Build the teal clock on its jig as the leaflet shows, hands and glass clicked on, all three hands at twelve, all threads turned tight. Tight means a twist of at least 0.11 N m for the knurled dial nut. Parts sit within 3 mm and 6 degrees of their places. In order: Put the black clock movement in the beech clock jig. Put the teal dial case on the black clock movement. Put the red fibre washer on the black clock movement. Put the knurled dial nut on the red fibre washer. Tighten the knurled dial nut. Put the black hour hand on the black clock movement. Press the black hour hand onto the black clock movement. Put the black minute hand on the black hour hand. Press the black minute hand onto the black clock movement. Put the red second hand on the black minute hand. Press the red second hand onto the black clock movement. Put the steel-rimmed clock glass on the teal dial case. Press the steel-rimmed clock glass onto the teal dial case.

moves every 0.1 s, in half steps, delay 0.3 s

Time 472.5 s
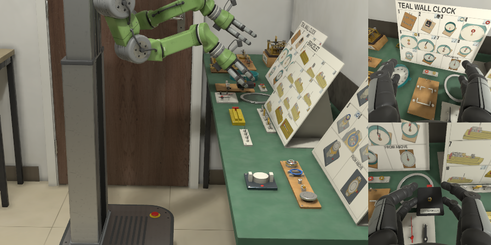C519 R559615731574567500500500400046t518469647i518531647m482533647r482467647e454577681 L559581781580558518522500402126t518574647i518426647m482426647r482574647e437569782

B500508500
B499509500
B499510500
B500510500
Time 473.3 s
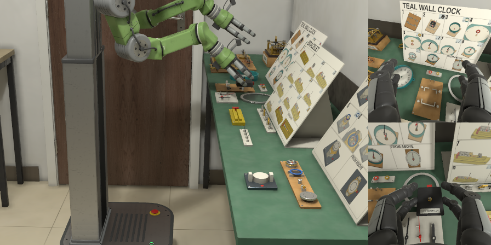C519 R558615738574567500500500400046t518469647i518531647m482533647r482467647e454577687 L559581787580558518522500402126t518574647i518426647m482426647r482574647e436569788

B499509500
B499508500
B500506500
B500504500
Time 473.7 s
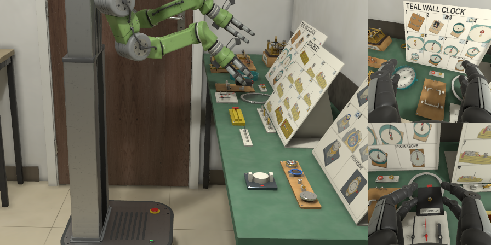C519 R558615742574567500500500400046t518469647i518531647m482533647r482467647e453577692 L558581792580558518522500402126t518574647i518426647m482426647r482574647e436569793

B500503500
hold
hold
B500502500
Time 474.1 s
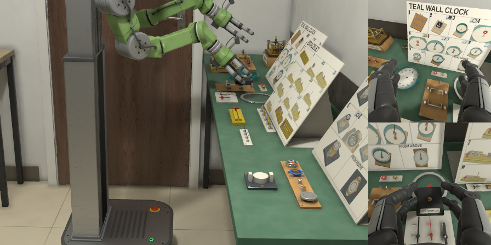C519 R557615744574567500500500400046t518469647i518531647m482533647r482467647e453577694 L558582794580558518522500402126t518574647i518426647m482426647r482574647e436569795

B500504500
B500506500
B499507500
B499509500
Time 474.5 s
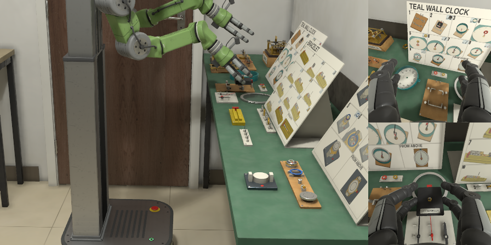C519 R558615745574567500500500400046t518469647i518531647m482533647r482467647e453577695 L558581794580558518522500402126t518574647i518426647m482426647r482574647e436569795

B499511500
B500512500
B499513500
B499514500
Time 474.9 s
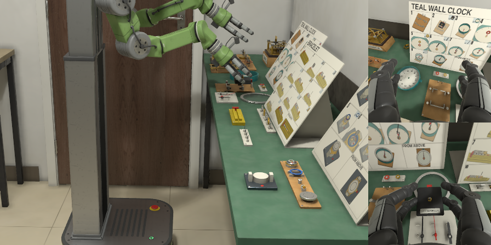C519 R557615748574567500500500400046t518469647i518531647m482533647r482467647e453577698 L558581797580558518522500402126t518574647i518426647m482426647r482574647e435569799

B499515500
B499516500
B499516500
B499517499
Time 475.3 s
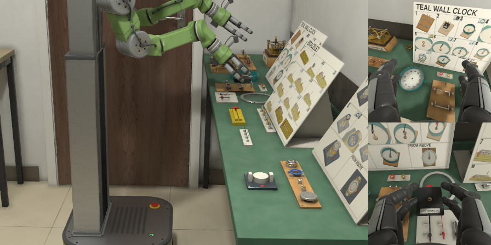C519 R557615754574567500500500400046t518469647i518531647m482533647r482467647e452577704 L557581803580558518522500402126t518574647i518426647m482426647r482574647e435569805

B499517499
B499518500
B499518500
B499518500
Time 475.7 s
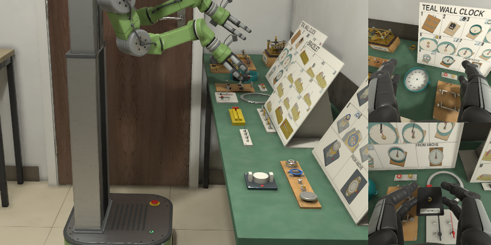C519 R556615761574567500500500400046t518469647i518531647m482533647r482467647e452577711 L557581810580558518522500402126t518574647i518426647m482426647r482574647e435569812

B499517500
B499516500
B499515500
B499515500
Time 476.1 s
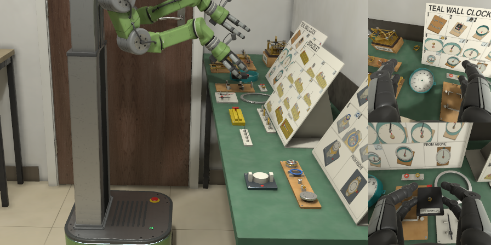C519 R556615768574567500500500400046t518469647i518531647m482533647r482467647e451577719 L556581818580558518522500402126t518574647i518426647m482426647r482574647e434569820

B499514500
B499513500
B499511500
B500510500
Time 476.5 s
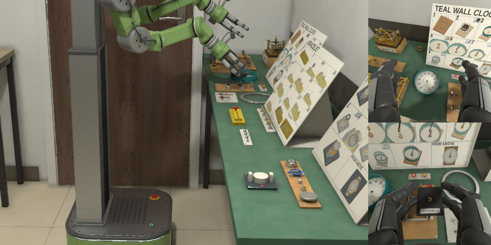C519 R555615775574567500500500400046t518469647i518531647m482533647r482467647e451577725 L556581824580558518522500402126t518574647i518426647m482426647r482574647e434569826

B500509500
B500507500
B499505500
B499504500
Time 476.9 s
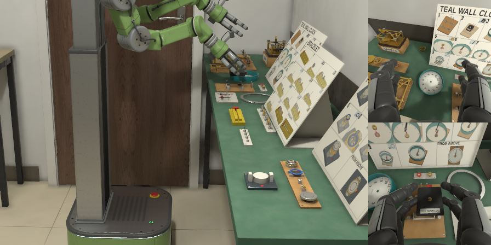C519 R555615780574567500500500400046t518469647i518531647m482533647r482467647e451577729 L556581829580558518522500402126t518574647i518426647m482426647r482574647e433569830

hold
hold
hold
hold
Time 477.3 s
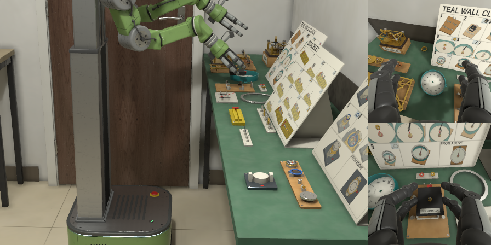C519 R555615782574567500500500400046t518469647i518531647m482533647r482467647e450577731 L555581831580558518522500402126t518574647i518426647m482426647r482574647e433569832

hold
hold
hold
R496522498e497492497 Le497488500
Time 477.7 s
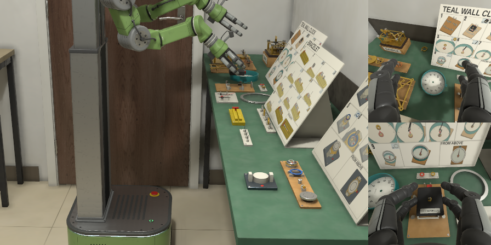C519 R555615781574567500500500400046t518469647i518531647m482533647r482467647e450577731 L555581831580558518522500402126t518574647i518426647m482426647r482574647e433569832

R494542497
R494546494
R496536496
R497520497501502499500
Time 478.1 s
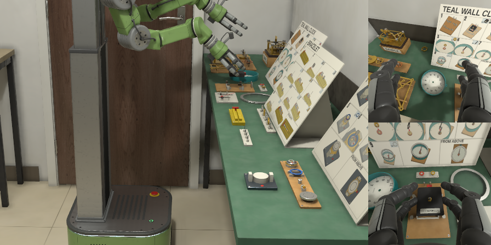C519 R555619781574567500500499400046t518469647i518531647m482533647r482467647e450576731 L555581831580558518522500402126t518574647i518426647m482426647r482574647e433567832

hold
R497498500500500500500
hold
hold
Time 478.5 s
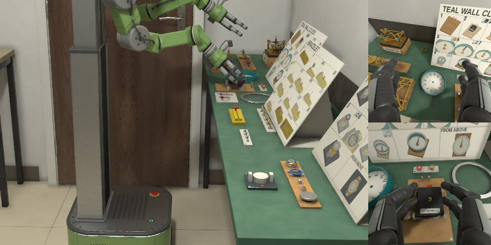C519 R554625781574567499499500400046t518469647i518531647m482533647r482467647e450577730 L555581831580558518522500402126t518574647i518426647m482426647r482574647e433567832

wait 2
R498500510501500504500
R497500517501500507500
R497498514
hold
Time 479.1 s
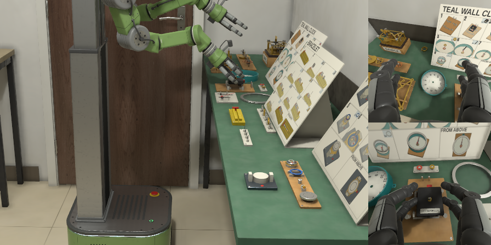C519 R554625781574568500499500400046t518469647i518531647m482533647r482467647e450577731 L555581831580558518522500402126t518574647i518426647m482426647r482574647e433567832

hold
hold
hold
hold
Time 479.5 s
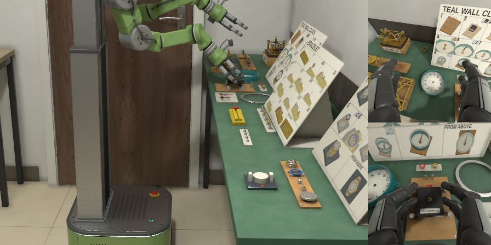C519 R554625783572569500499500400046t518469647i518531647m482533647r482467647e451577732 L555581831580558518522500402126t518574647i518426647m482426647r482574647e433567832

hold
R499502499
R499506499
R499510499
R499510499
R499510499
R499510499
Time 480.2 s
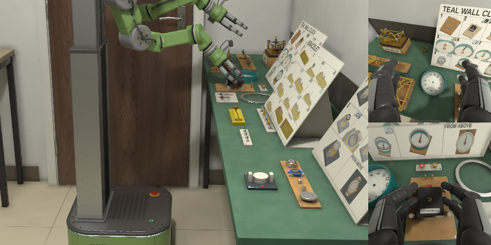C519 R554626783572569500499500400046t518469647i518531647m482533647r482467647e451577732 L555581831580558518522500402126t518574647i518426647m482426647r482574647e433567832

R497510500
R497510500
R497510500
R499510499
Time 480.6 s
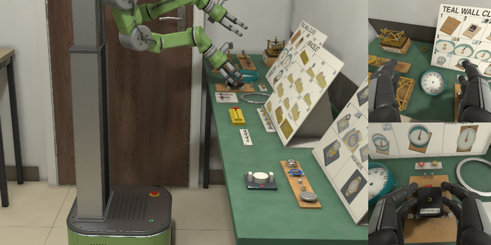C519 R554628783572569500499500400046t518469647i518531647m482533647r482467647e451577732 L555581831580558518522500402126t518574647i518426647m482426647r482574647e433567832

R499508499
hold
hold
R499502499t500494500i500506500m500467488r500533488
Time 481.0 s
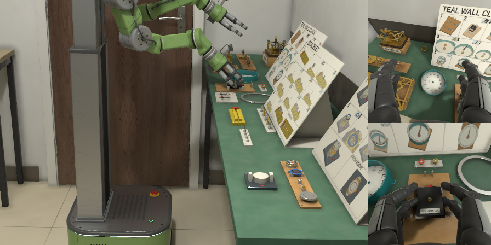C519 R554630783572569500499500400046t518469647i518531647m482533647r482467647e452577732 L555581831580558518522500402126t518574647i518426647m482426647r482574647e433567832

R499500499t500490500i500510500m500471490r500529490
Rm500473491r500527491
Rm500474491r500526491
Rm500476492r500524492
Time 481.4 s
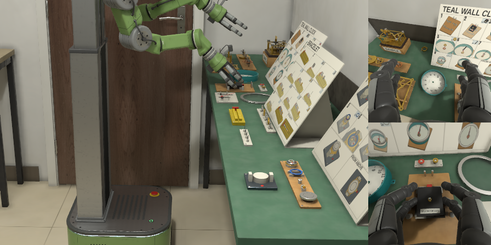C519 R554630783572569500499500400054t518464647i518535647m482533647r482467647e452577732 L555581831580558518522500402126t518574647i518426647m482426647r482574647e433567832

Rm500477493r500523493
Rm500479493r500522493
Rm500480494r500521494
Rm500482495r500519495
Rm500483495r500518495
Rm500484496r500516496
Rm500486497r500515497
Rm500487497r500514497
Rm500489498r500512498
Rm500490498r500511498
Rm500491499r500510499
Rm500493499r500508499
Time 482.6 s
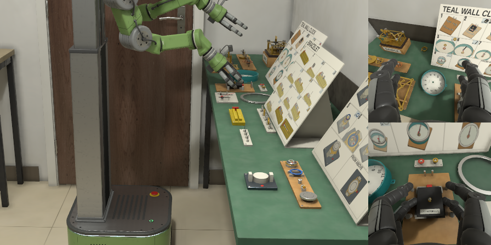C519 R554630783572569500499500400065t518459647i518541647m482535646r482465646e452577732 L555581831580558518522500402126t518574647i518426647m482426647r482574647e433567832

Rm500494499r500507499
Rm500495500r500506499
Rm500497500r500505500
Rm500498500r500503500
Rm500499500r500502500
Rm500500501r500501500
Rm500501500r500499500
Rm500502500r500499500
Rm500503500r500498500
Rm500504500r500497500
Rm500504500r500496500
Rm500504500r500496500
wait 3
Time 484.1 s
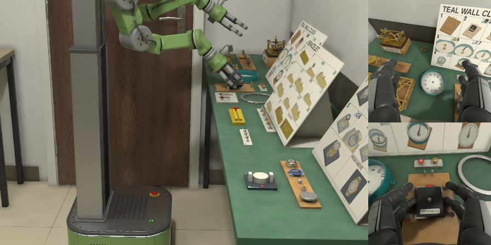C519 R554630783572569500499500400065t518459647i518540647m482540646r482461646e452577732 L555581831580558518522500402126t518574647i518426647m482426647r482574647e433567832

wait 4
Lt500502499i500498499m500498499r500502499
Lt500509496i500491496m500491496r500509496
Lt500518488i500481489m500481489r500519489
Lt500523483i500476484m500476484r500524484
Lt500520484i500479485m500479485r500521485
Lt500511490
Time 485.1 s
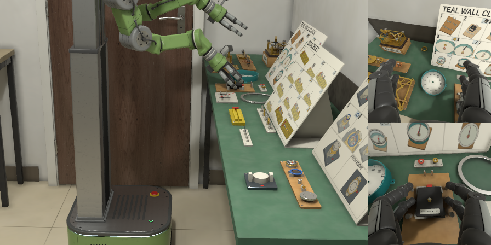C519 R554630783572569500499500400065t518459647i518541647m482541646r482460646e452577732 L555581831580558518522500402126t518582642i518418643m482418643r482582643e433567832

Lt500504496
hold
hold
R499472499 L521498502501516501500t500494505i500507504m500507504r500493504
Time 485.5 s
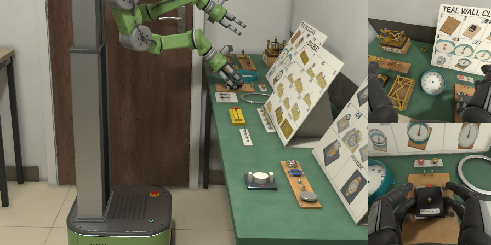C519 R554630783572569500499500400065t518459647i518541647m482541646r482460646e452577732 L555581831580558518522500402126t518601627i518398629m482398629r482602629e433567832

R500446494500498500500 L545498507500534503500t500489509i500513508m500513508r500487508
R509436469501496499500 L563496511498550504500t500488509i500513508m500513508r500487508
R517444440502494496500 L569494511498558504500t500488509i500512508m500512508r500488508
R523464414502490493500 L566490514500566503500t500489508i500511508m500511508r500489508
R526482403500488492500 L556490515501570504500t500491507i500505504m500505504r500495504
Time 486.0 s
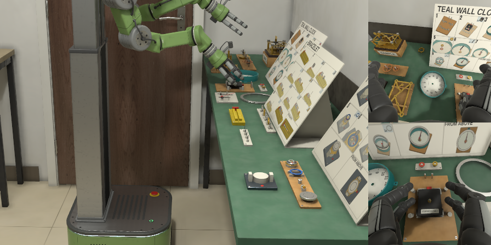C519 R554623782572569501501501400065t518459647i518541647m482541646r482460646e450576731 L562582831581559505506500400126t518594633i518407634m482407634r482593634e440568829

R528492396500488492500 L538490514503572503500t500497502i500505503m500505503r500495503
R528494396499490490500 L520490509503572503500t500498501i500504502m500504502r500496502
R525496396499490490500 L506490503501572504500i500507503m500507503r500493503
R523496400499488490500 L497490494501572504500t500491504i500518507m500518507r500482507
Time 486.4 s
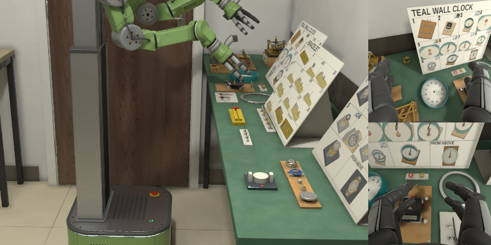C519 R559617764575566507508502400065t518459647i518541647m482541646r482460646e442575727 L575580833572562468459500409126t518581642i518417642m482417642r482583642e463566834

R523496409500490492500 L488492484503570503500t500501500i500500501m500500501r500499500
R521496418500492492500 L479492478504570502500t500490504i500512504m500512504r500488504
R517496431499492493500 L472496474504568502500t500503499i500492497m500492497r500509497e563460520
R511498445499494496500 L467504471504562502500e555466511
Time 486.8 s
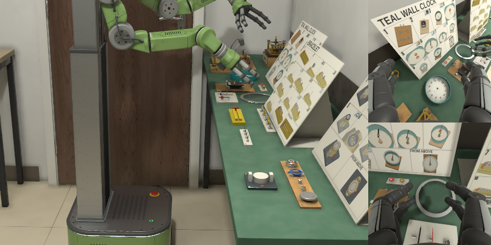C519 R565616743578561514516501401065t518459647i518541647m482541646r482460646e439575730 L575579832545564437419500442126t518577644i518428646m482428646r482572646e481558843

R506498469500496497500 L468534475503550503500e538482502
R500498489e506500500 L474566481503538503500e527504499
Re501502499 L483596488501522501500r500501499e513508499
L492606494503510500500
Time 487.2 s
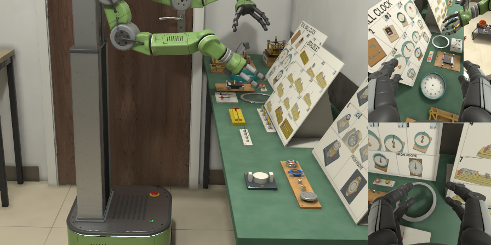C519 R569615730579558518521501402065t518459647i518541647m482541646r482460646e443576732 L569580827512566426401501485126t518578644i518423645m482423645r482578645e491552846

L496608498
L497600500
L499588501
L499574501
